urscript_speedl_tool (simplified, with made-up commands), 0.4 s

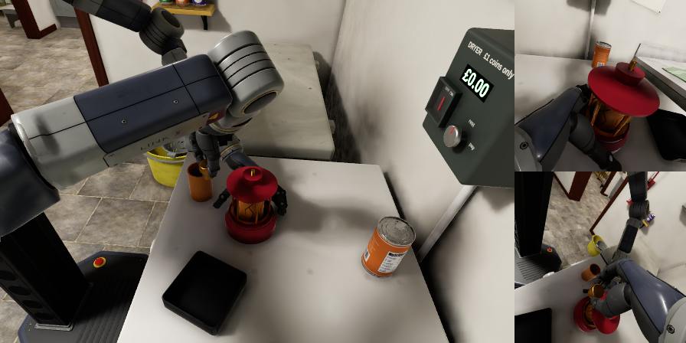R -69 344 405, 1 100 0, -44 0 90, 23, tips 16 29 124, 23 67 125, 6 66 124, -10 43 56, -22 42 51. L 7 522 458, -7 64 -76, -100 0 9, 96, tips 16 28 115, 21 -123 113, 5 -121 116, -12 -119 115, -28 -113 96. Base. Camera 556, 3 66 75, 100 -5 0

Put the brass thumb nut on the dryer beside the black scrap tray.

right: speedl(in_tool([0.104, -0.005, 0.030, 0.02, 0.01, 0.67]), a=5)
right: rq_move(234)
right: set_thumb([0.000, 0.000, 0.000])
right: set_index([0.000, 0.000, 0.000])
right: set_middle([0.000, 0.000, 0.000])
right: set_ring([0.000, 0.000, 0.000])
right: set_little([0.000, 0.000, 0.000])
left: speedl(in_tool([0.008, -0.001, -0.047, 0.00, 0.00, 0.00]), a=5)
left: rq_move(0)
left: set_thumb([0.001, -0.004, 0.003])
left: set_index([0.001, 0.022, 0.018])
left: set_middle([0.000, 0.000, 0.000])
left: set_ring([0.000, 0.000, 0.000])
left: set_little([0.000, 0.000, 0.000])
set_base([0.000, 0.000, 0.000])
